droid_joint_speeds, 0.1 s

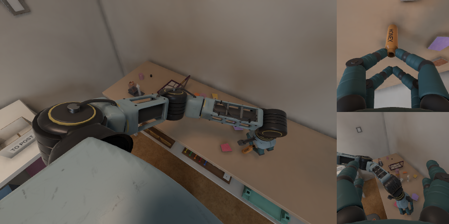R joints 38 28 13 114 104 -93 72, 447 -175 472, 25 95 -17, 96 -27 -12, 112, tips 19 -66 131, 19 66 131, -19 66 131, -19 -66 131. L joints 62 2 -76 75 48 -75 -57, 521 -104 96, 30 -22 -93, 59 81 0, 9, tips 19 10 130, 19 -16 131, -19 -5 130, -19 5 130. Torso joints 700. Base. Camera 109 47 621, 44 39 -81, 66 -75 0

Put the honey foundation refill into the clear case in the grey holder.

[0.00, 0.00, -0.01, 0.00, -0.01, 0.00, 0.01, 0.00, 0.000, 0.000, 0.000, 0.000, 0.000, 0.000, 0.000, 0.000, 0.000, 0.000, 0.000, 0.000, 0.03, 0.49, 0.17, 0.64, 0.09, -0.41, 0.34, 1.00, 0.000, 0.000, 0.000, 0.000, 0.000, 0.000, 0.000, 0.000, 0.000, 0.000, 0.000, 0.000, 0.000, 0.000, 0.000, 0.00]
